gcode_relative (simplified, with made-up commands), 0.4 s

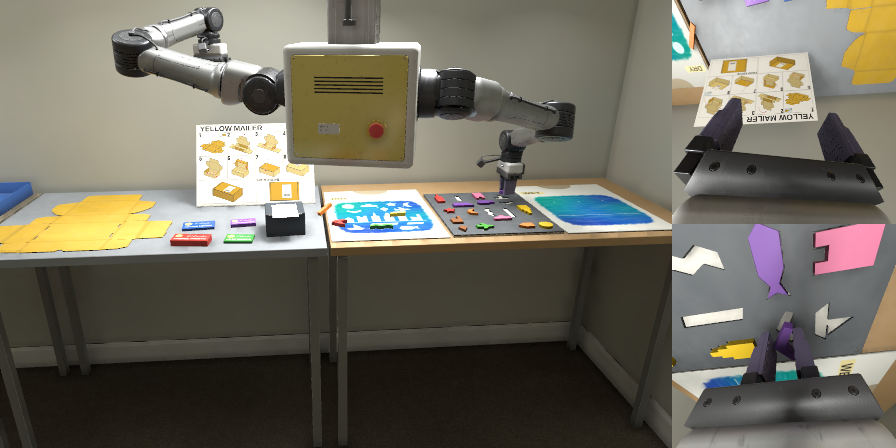R 561 -460 59, 0 0 -100, 96 28 0, 23. L 366 515 446, 0 0 -100, 0 100 0, 94. Base. Camera -1267 -189 613, 92 17 -36, 18 -98 -1

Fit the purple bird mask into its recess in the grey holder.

T1 G91 G1 X1.0 Y-3.8 Z-18.1 A-0.1 B0.0 C-2.3 S17.7
